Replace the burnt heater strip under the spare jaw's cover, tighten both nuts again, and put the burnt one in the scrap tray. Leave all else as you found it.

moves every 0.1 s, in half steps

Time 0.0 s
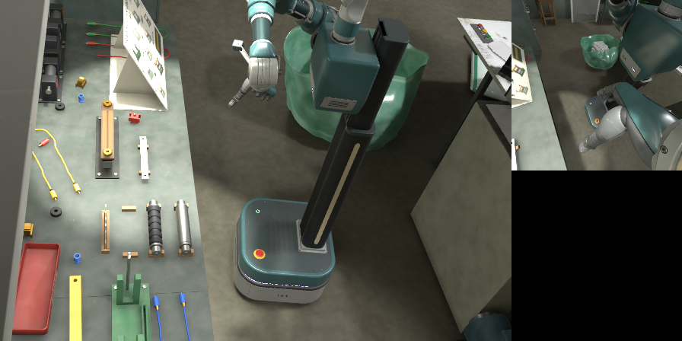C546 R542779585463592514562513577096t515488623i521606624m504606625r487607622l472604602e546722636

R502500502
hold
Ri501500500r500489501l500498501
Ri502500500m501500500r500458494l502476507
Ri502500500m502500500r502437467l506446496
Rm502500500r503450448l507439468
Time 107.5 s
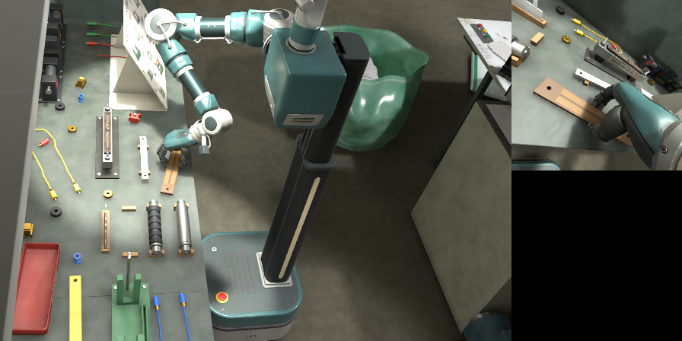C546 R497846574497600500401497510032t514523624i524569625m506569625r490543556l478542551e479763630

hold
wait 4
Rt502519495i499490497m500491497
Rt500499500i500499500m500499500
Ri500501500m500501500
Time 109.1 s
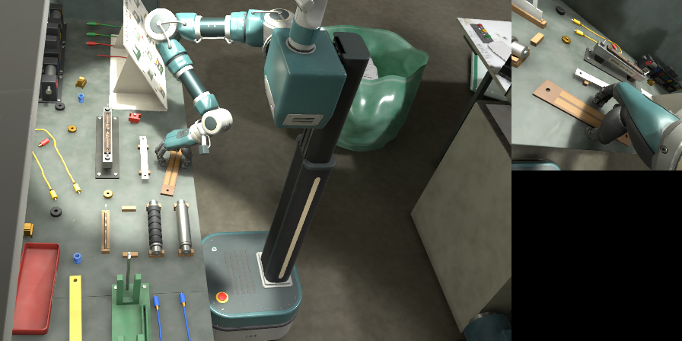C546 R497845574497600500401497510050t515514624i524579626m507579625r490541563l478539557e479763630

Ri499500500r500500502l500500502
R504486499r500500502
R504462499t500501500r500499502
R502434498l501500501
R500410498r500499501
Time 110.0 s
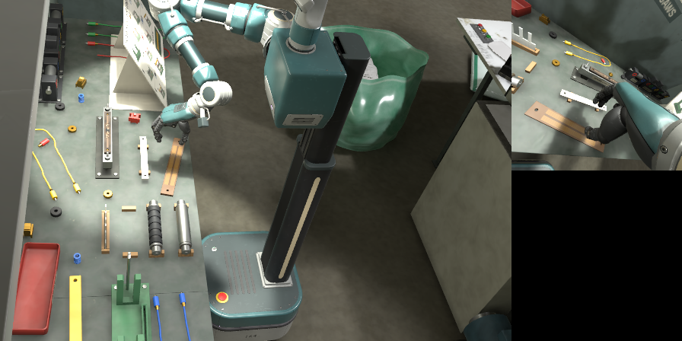C546 R493821575497600499400497508050t515514624i523579625m507579625r490540566l479539559e478743639

R395486525500484500500
R387498526500484502500
R387500526500484502500
R389502526500484502500
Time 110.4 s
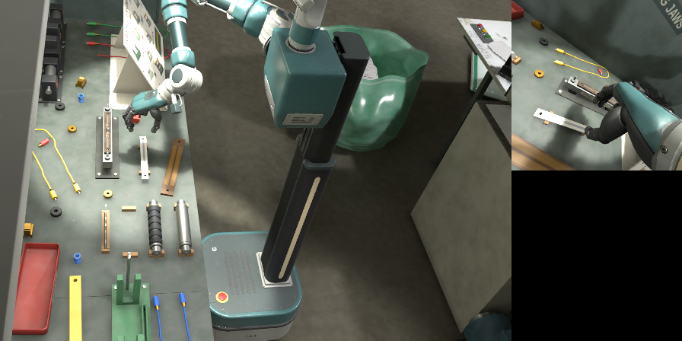C546 R468818581497600500400497496050t515514624i523579625m507579625r490540566l479539559e484736656

R391502526500484502500
R397504525500484502500
R420514519500488500500
R451526510498492500500
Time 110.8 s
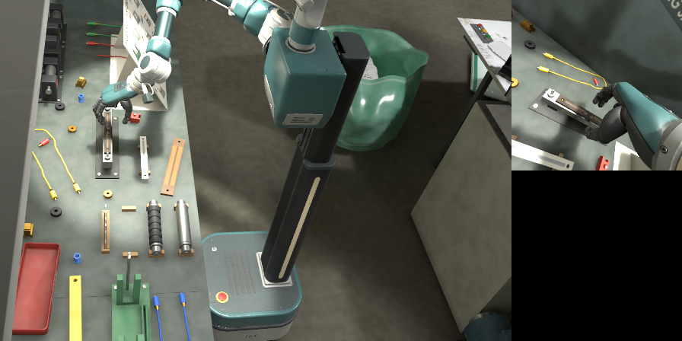C546 R449819585497600500401497487050t515514624i523579625m507579625r490540566l479539559e487734663

R480528503
R496516501
R504504499500500502500
hold
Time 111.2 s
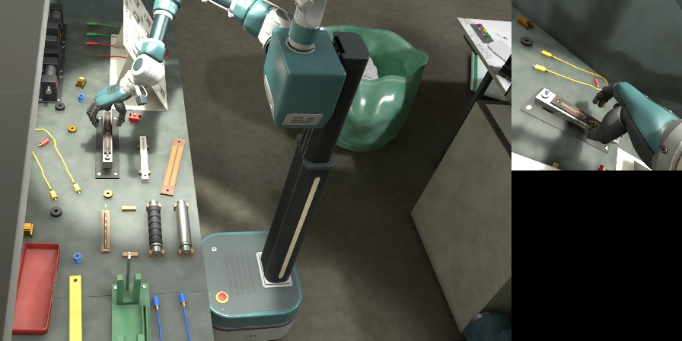C546 R444823586497600499401497484050t515514624i523579625m507579625r490540566l479539559e487737663

hold
R502500498
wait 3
Rt500505500i500495500m500495500
hold
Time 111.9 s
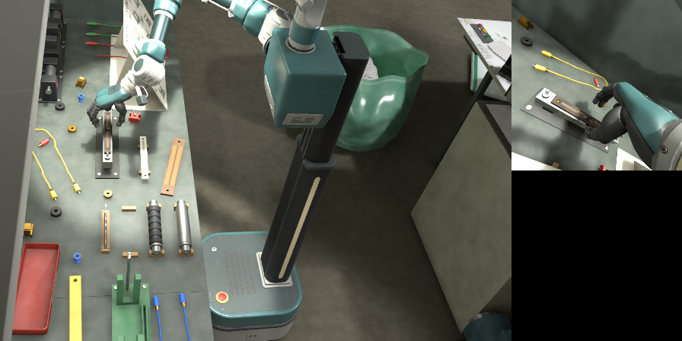C546 R444823586497600499401496484048t515515624i523578626m507578625r490540566l479539559e487737663

Rt500505500i500495500m500495500
Rt500504500i500496500m500496500
Rt500502500i500498500m500498500
Rt501514498i500493499m499493498r500500498l500500499
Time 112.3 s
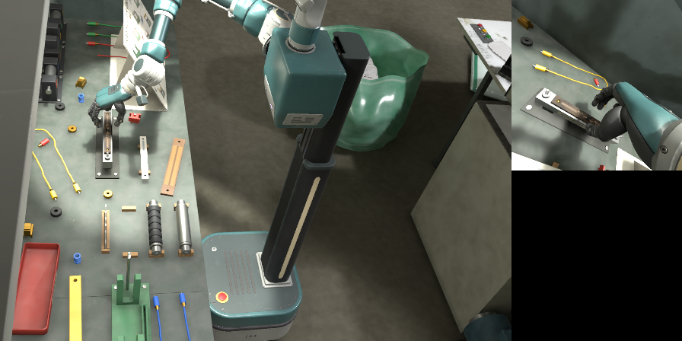C546 R444823586497600499401496484037t515521624i523572626m507572625r490540566l479539559e487737663

Rt500502500i500498500m500498500r501500500l500499500
Rt501513497i500493498m500493498r500500499l500500499
R502508498t499495501i500503500m500503501r500500501l500500501
R504526497m500503501
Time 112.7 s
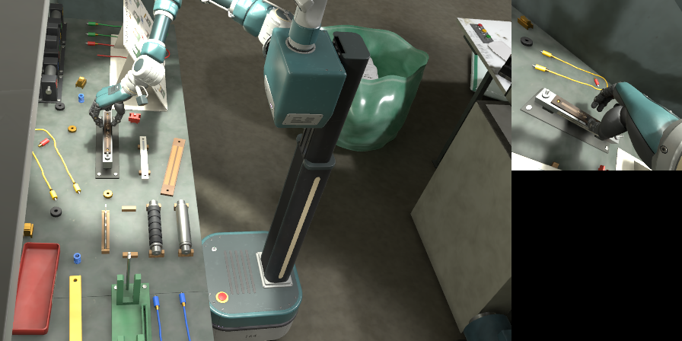C546 R444823586496600499401496484022t516530623i523567624m506567624r490540565l478539559e487737663

R504540497
R504540497502500500500
R502526498
R504512497t500499500
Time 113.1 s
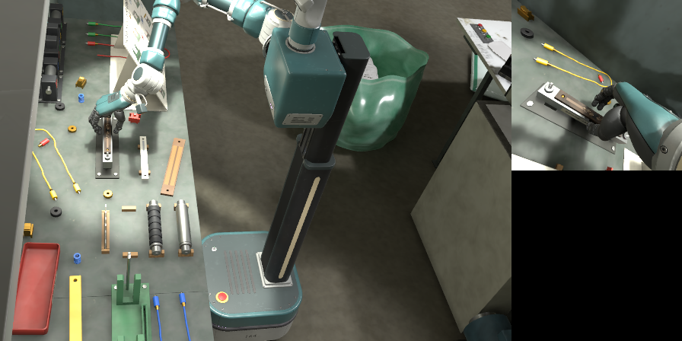C546 R444831586497600500401497484033t515523624i523571625m506571626r490540566l478539560e485742661

hold
hold
hold
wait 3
Rt500505500i500496501m500495500
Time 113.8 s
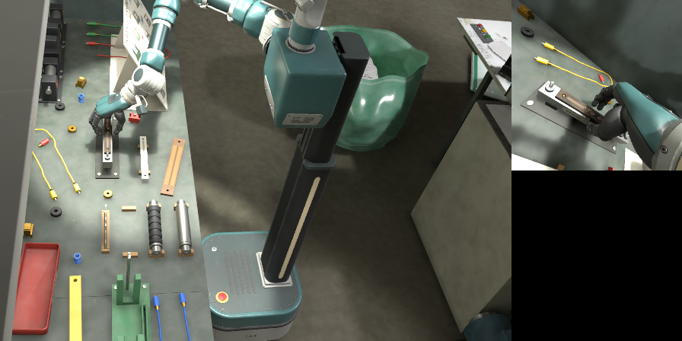C546 R445831586497600500401497484034t515522624i523571625m506571626r490540566l478539560e485742661

R502498500
Rt500505500i500495500m500494500
R502500500t500505500i500493500m500494500
R502500500t500504500i500493500m500494500
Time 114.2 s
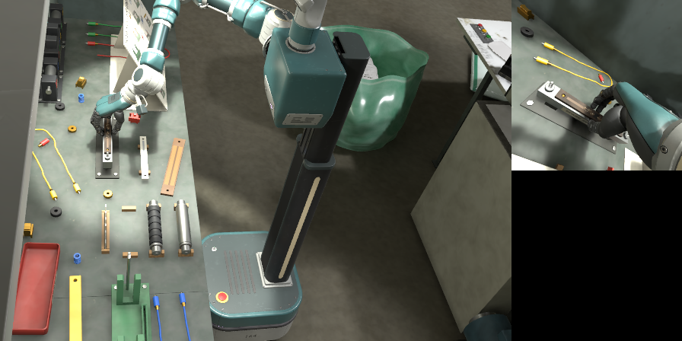C546 R445831586497600500401497484020t515529624i523564626m506564626r490540566l478539560e486742661

Rt500504500i500494500m500494500
Rt500502500i500498499m500500499
Rt501509497i499494498m500494497r500500499l501500499
Rt502519493i499490496m499490495r500500497l501500497
Rt503525490i498486495m499485494
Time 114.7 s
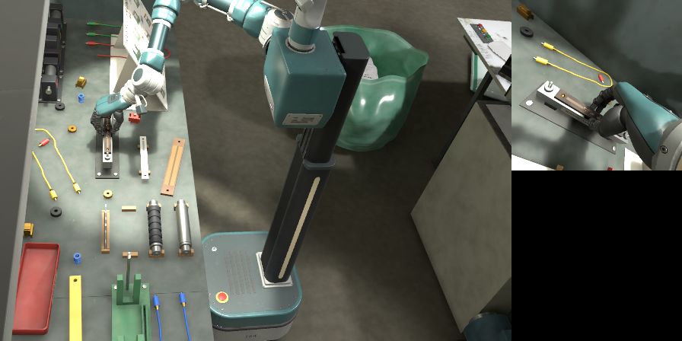C546 R444831586497600500401497484016t515532624i524562626m507563626r490540565l479539558e486742661

R504494499r500500497l501500497
R502486500t502522492i497486495r500500497l501500497e500486498
R502476498m499485493r500500497
R502464498r500500497l500500498
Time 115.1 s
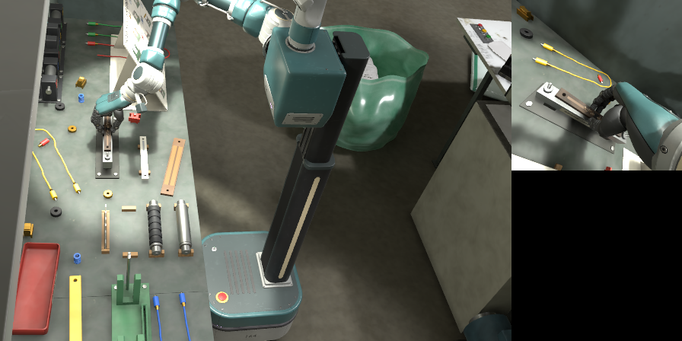C546 R444830586497600500401497484014t515533624i523562625m507562626r490540561l479539555e486740661

R509454503500508500500m499487494r500501497l500500498
R520444511500522500500
R540450520500544500500t502523491i499486495m499488494r500501498l500501498
R562468533500568502500
